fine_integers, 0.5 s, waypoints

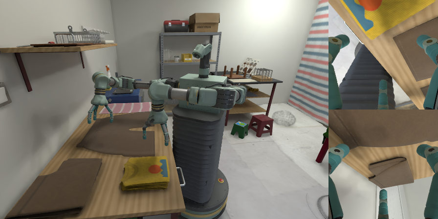R 493 -486 951, 33 7 -94, 35 92 19, 125, tips 0 -71 147, 61 35 147, -61 35 147. L 463 -96 931, 0 0 -100, 51 -86 0, 125, tips 0 70 146, 61 -35 147, -61 -35 147. Base. Camera 1068 259 1379, -81 -43 -39, -46 89 -1
49341,-48556,95124,5469,27669,1964,12460,0,-7082,14684,6052,3525,14663,-6053,3524,14663,46307,-9585,93128,-30295,-8248,-3,12465,0,7013,14638,6088,-3527,14667,-6099,-3533,14676,0,0,0

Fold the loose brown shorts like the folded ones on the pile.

49998,-49650,93973,6052,27837,1761,10622,0,-6389,14734,5298,3094,14745,-5299,3094,14745,46092,-10281,92175,-30199,-8695,-57,10025,0,5764,14775,4606,-2680,14797,-4629,-2646,14807,3,12,1
